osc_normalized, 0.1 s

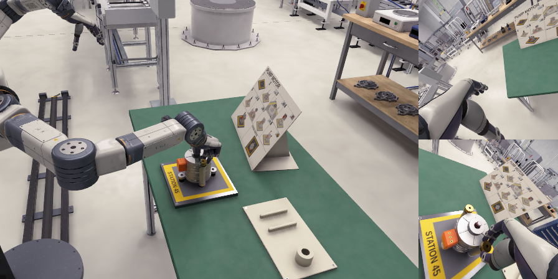R 528 -562 994, -1 0 -100, 99 17 0, 18, tips 15 30 124, 24 63 125, 7 63 125, -10 41 61, -21 40 55. L 496 86 1226, 0 0 -100, -100 0 0, 96, tips 15 12 123, 21 -106 124, 4 -106 125, -13 -107 122, -28 -104 102. Camera -128 -1220 1714, 60 58 -56, 71 -70 4

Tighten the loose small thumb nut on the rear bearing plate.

[0.003, 0.002, 0.001, 0.004, 0.002, -0.239, 0.92, 0.000, 0.000, 0.000, 0.000, 0.000, 0.000, 0.000, 0.000, 0.000, 0.000, 0.003, -0.006, -0.002, 0.000, -0.007, 0.000, 0.000, 0.000, 0.000, 0.000, 0.000, -1.00, 0.000, 0.000, 0.000, 0.000, 0.000, 0.000, 0.000, 0.000, 0.000, 0.000, 0.000, 0.000, 0.000, 0.000, 0.000]
